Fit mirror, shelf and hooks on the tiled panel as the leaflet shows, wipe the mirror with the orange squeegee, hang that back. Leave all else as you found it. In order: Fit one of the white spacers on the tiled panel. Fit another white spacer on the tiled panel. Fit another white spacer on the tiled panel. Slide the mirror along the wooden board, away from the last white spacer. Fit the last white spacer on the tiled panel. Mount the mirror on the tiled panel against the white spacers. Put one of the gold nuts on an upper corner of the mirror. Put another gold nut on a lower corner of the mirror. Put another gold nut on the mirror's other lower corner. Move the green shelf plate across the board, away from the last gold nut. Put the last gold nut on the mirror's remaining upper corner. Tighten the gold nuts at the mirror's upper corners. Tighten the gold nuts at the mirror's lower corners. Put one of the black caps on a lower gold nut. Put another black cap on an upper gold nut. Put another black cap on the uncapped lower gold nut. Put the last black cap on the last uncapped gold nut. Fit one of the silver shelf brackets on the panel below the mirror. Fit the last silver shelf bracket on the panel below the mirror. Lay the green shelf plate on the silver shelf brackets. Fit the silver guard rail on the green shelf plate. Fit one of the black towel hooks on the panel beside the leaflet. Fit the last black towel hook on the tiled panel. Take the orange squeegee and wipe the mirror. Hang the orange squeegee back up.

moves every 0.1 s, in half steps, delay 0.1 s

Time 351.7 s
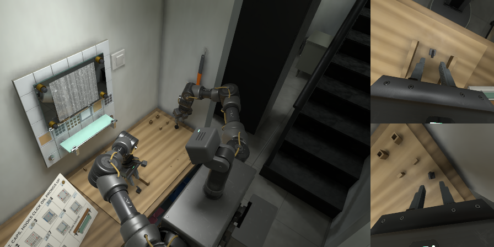C545 R526802561490597520588500547036e582710520 L471802443524597489457500410036e452711393

hold
L504520499
L509540495
L511550493
L511550495500500502500
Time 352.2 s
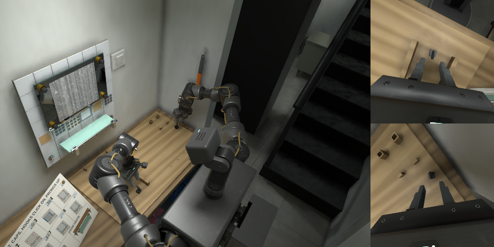C545 R526802561490597520588500547036e582710520 L472806442524597489457500410036e452714393

L511552495
L511548495
L507538495500498500500
L505528497
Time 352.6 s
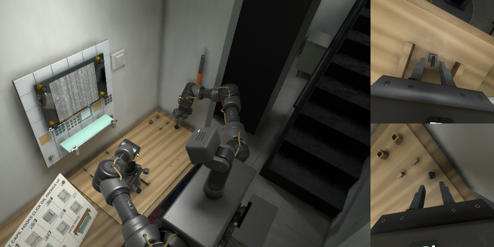C545 R526802561490597520588500547036e582710520 L474817442523597489457500410036e454721394

L502514498
hold
hold
L500500498500500500475
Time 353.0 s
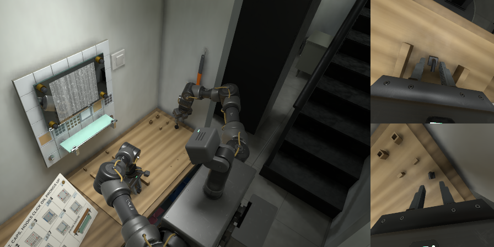C545 R526802561490597520588500547036e582710520 L475820441523597489458500409036e455724394

hold
hold
hold
hold
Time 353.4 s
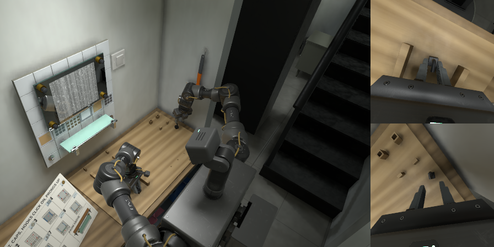C545 R526802561490597520588500547036e582710520 L475820441523597489458500409022e454724394

hold
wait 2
L494474503
L485444506
L475416507
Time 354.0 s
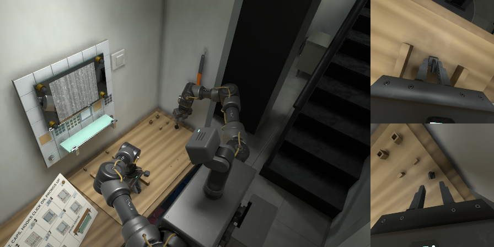C545 R526802561490597520588500547036e582710520 L475819441523597489458500409022e454723394

L467408504502500502500
L456420498508502513500
L451438491517504525500e455434462
L443452486522504529500e450440453
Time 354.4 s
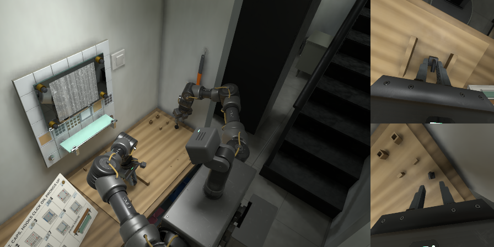C545 R526802561490597520588500547036e582710520 L468802442519598491458500409022e449710391

L440456484522504531500
L438458483522504531500
L440458484522504531500
L438456483522504533500
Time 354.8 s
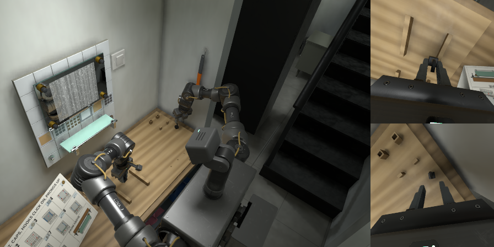C545 R526802561490597520588500547036e582710520 L456793439498600507454505411022e440699381

L438456483522504533500
L438456481520502533500
L438456481520502533500
L440454482520504533500
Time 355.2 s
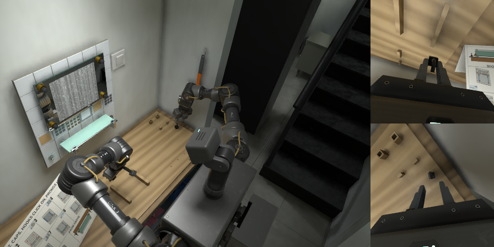C545 R526802561490597520588500547036e582710520 L443784436475594522451507413022e435691373

L438454481520504533500
L440454482520502533500e494466473
L438452481519502535500
L440450482519502535500
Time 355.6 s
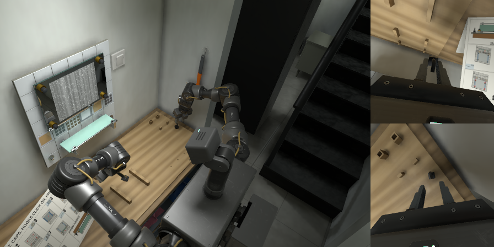C545 R526802561490597520588500547036e582710520 L431774432455582536447508416022e432684366

L440450482517502535500
L440450482517502535500
L438452479519502535500
L440450480519502535500
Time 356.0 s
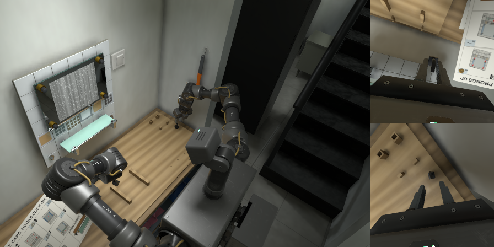C545 R526802561490597520588500547036e582710520 L418764429438564546444505417022e431679361

L442450480519500537500
L442450480517500537500
L443456486517500535500e497500494
L441474500513500526500e486512482
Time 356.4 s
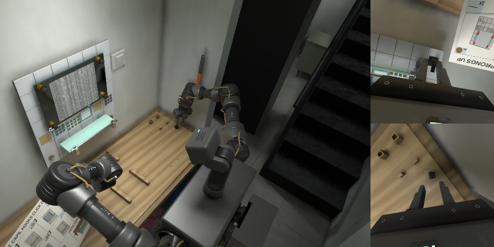C545 R526802561490597520588500547036e582710520 L406754425426540554442502418022e429679358

L444494512508500517500e473526464
L451510518e469534461
L463516519502500502500e478526471
L477514517e486518482
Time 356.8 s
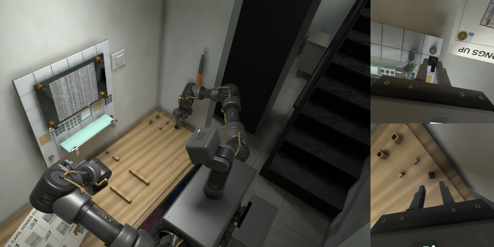C545 R526802561490597520588500547036e582710520 L395751426421526555443499418022e425683352

L490508513e491512489
hold
L500500502
hold
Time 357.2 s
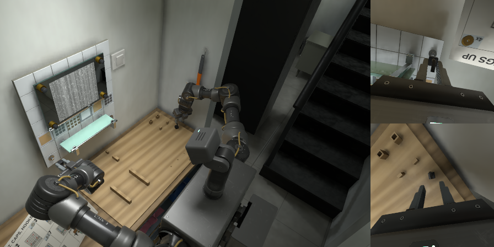C545 R526802561490597520588500547036e582710520 L392753429421526555442499418022e423686350

hold
Le497504494
hold
Le495508491
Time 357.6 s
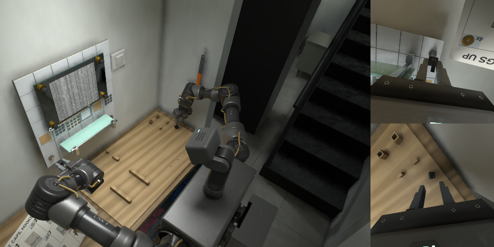C545 R526802561490597520588500547036e582710520 L391753429421526556442499418022e422686349

L500500500502500500500
hold
hold
hold
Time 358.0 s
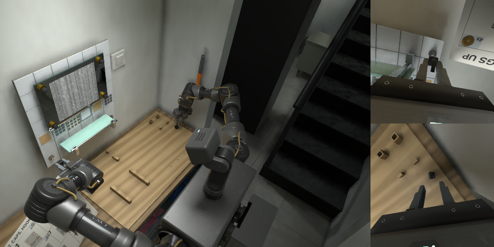C545 R526802561490597520588500547036e582710520 L391754429421525556442500418022e422687348

L489506509e497506495
L476512515e495510493
L470516516500502500500e493514493
L474512517e493514491
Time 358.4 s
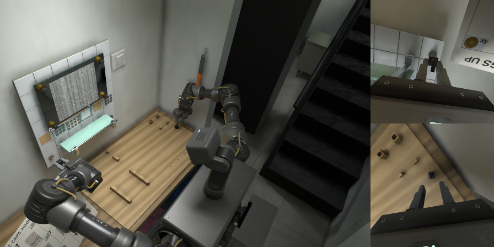C545 R526802561490597520588500547036e582710520 L389755431421525555443500418022e421689348

L478506513e495512493
L486502510e495512493
L491500507e495512493
L491498505e495510493
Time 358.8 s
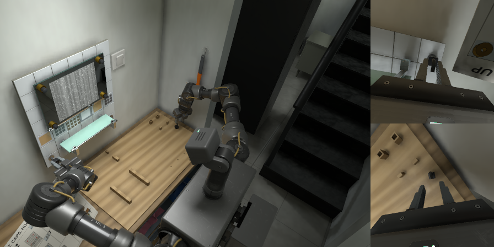C545 R526802561490597520588500547036e582710520 L384757434421525556442500419022e420692347

L491500505e495512493
L494500503e495512493
L493500505e495512493
L489498507e497508494
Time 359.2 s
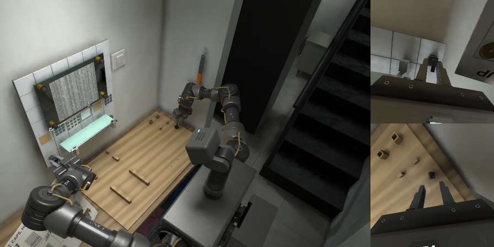C545 R526802561490597520588500547036e582710520 L383757435421525556442500419022e419694345

L484500510
L484500512
L489500509
hold
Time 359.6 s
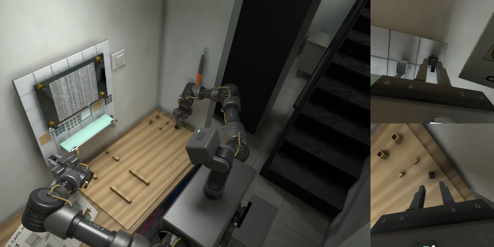C545 R526802561490597520588500547036e582710520 L380757436421526556442500419022e419696345

hold
hold
L495498503
L498500502500500500514
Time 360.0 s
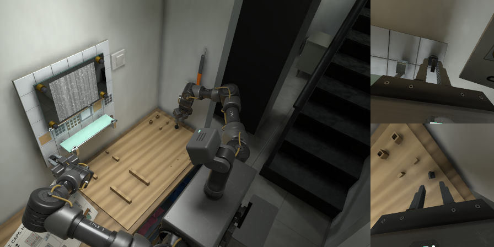C545 R526802560490597520588500547036e582710520 L380757436421526556442500419022e419696345

L498500502500500500509
hold
hold
hold
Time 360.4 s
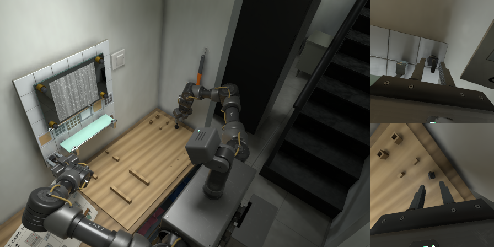C545 R526802561490597520588500547036e582710520 L380757437421526556442500419030e419696345

hold
hold
R500500498 L511498491
R501500496498502500500 L523496483
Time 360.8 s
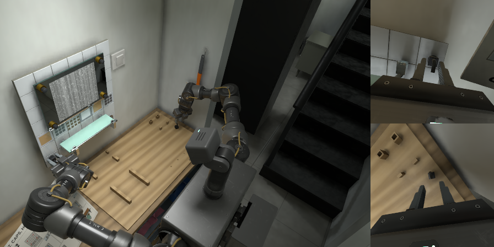C545 R526802561490597520588500547036e582710520 L380757437421526556442500419031e419696345

L536492475
L547490468
L556486461
L560484462
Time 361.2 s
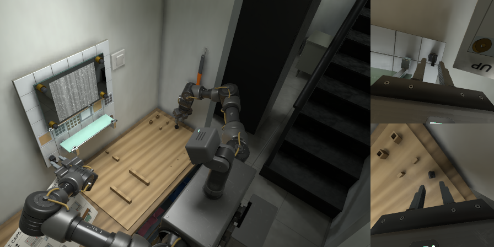C545 R526802560490598519589500546036e582710520 L387755432421526556442500419031e417696341

L545484470
R500500500 L527488479
L518490484
L516492486e498552498
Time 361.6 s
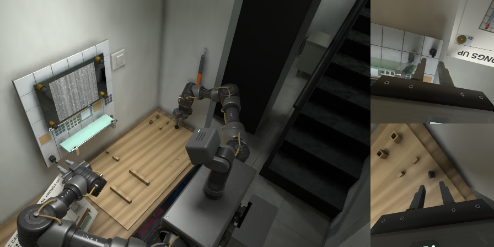C545 R526802560490598519589500546036e582710520 L396752426422526556442500419031e415706336

L523492493500502500500e502582498
Re500494500 L525490495e509634495
L519490491502500500500e525674491
L516490486e541682494
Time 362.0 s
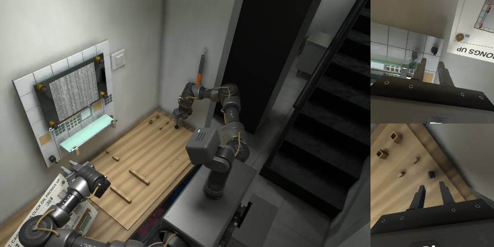C545 R526803560490598519589500546036e582710520 L401750424422526557440500420031e415724334

L509496475504496499500e556668490
L510502471514494490500e553626479
L516506474523492481500e540590471
L521510479528492476500e527560465
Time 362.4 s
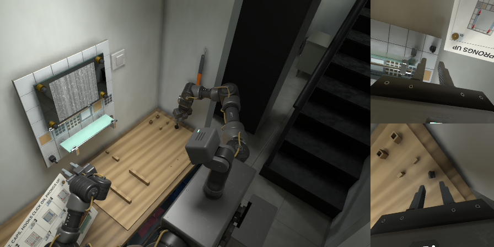C545 R526803560490598519589500546036e582709520 L403750420422527557442505419031e424756332

L521514479530494474500e523544465
L521516481530494474500e522540469
L519516480528494474500e526544475
L519518480528492474500e533546478
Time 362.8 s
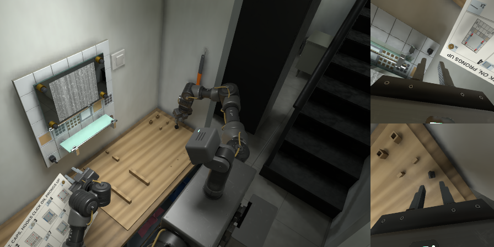C545 R526802560490598519589500546036e582709520 L407753415425530559450532420031e431768325

L521518481528492474500
L519518480526492473500
L519518480526494473500
L519518480526492473500
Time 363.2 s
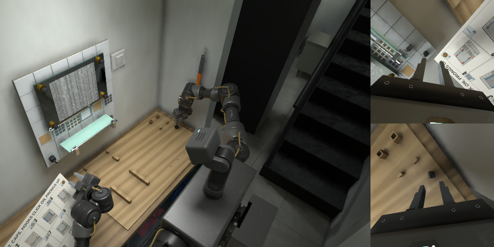C545 R526802560490598519589500546036e582709520 L411756412428532561462555426031e439778321

L521516481526492473500e562552488
L519518480526490471500e581564495
L519516478526490473500e589560496
L519516478524490473500e586554492
